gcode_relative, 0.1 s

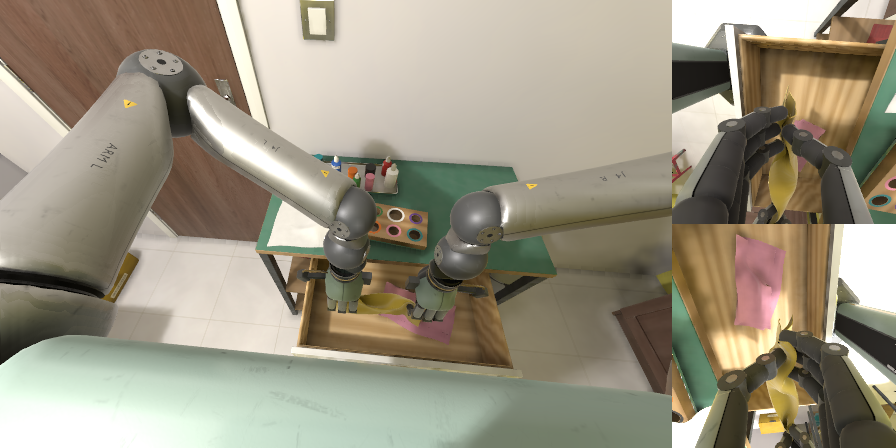R 315 -176 891, -5 1 -100, -100 0 5, 0, tips 0 -6 144, 23 4 145, 0 11 147, -23 5 145. L 317 5 890, -5 0 -100, 100 -1 -5, 0, tips 0 7 143, 23 -5 145, 0 -11 147, -23 -6 146. Base. Head 5 56. Camera 126 5 1490, 55 5 -83, 9 -100 0

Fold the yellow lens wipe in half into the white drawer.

T1 G91 G1 X-7.7 Y-1.1 Z-9.5 A-0.1 B0.7 C-0.1 S0.3
T2 G91 G1 X-7.1 Y0.8 Z-9.1 A0.0 B0.0 C0.0 S0.0
